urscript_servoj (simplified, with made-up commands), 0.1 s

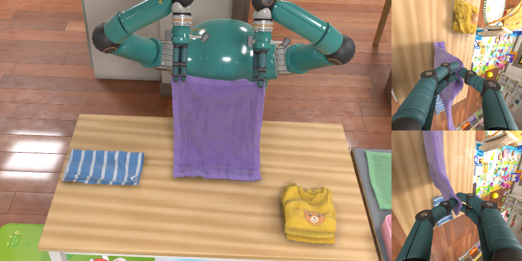R joints 166 68 -64 99 103 -115 69, 475 -149 1113, 54 -1 -84, 84 0 54, 0, tips 0 -8 145, 12 7 146, -12 6 147. L joints 163 58 -60 98 -80 116 76, 472 87 1101, 54 0 -84, 84 -1 54, 0, tips 0 12 146, 12 -2 147, -12 -4 146. Torso joints 219. Base. Camera 1653 -85 1993, -73 -1 -68, -3 100 2
right: servoj([2.9023, 1.1840, -1.1170, 1.7221, 1.7978, -2.0088, 1.2099])
right: rq_move(255)
right: set_thumb([0.000, -0.008, 0.145])
right: set_index([0.012, 0.007, 0.146])
right: set_middle([-0.012, 0.006, 0.147])
left: servoj([2.8527, 1.0142, -1.0506, 1.7089, -1.3961, 2.0235, 1.3343])
left: rq_move(255)
left: set_thumb([0.000, 0.012, 0.146])
left: set_index([0.012, -0.002, 0.147])
left: set_middle([-0.012, -0.004, 0.146])
set_torso([0.219])
set_base([0.000, 0.000, 0.0000])

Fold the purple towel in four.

right: set_thumb([0.000, 0.001, 0.141])
right: set_index([0.012, 0.001, 0.144])
right: set_middle([-0.012, -0.003, 0.143])
left: set_thumb([0.000, 0.001, 0.141])
left: set_index([0.012, 0.008, 0.142])
left: set_middle([-0.012, 0.003, 0.143])
set_base([0.000, 0.000, 0.0001])
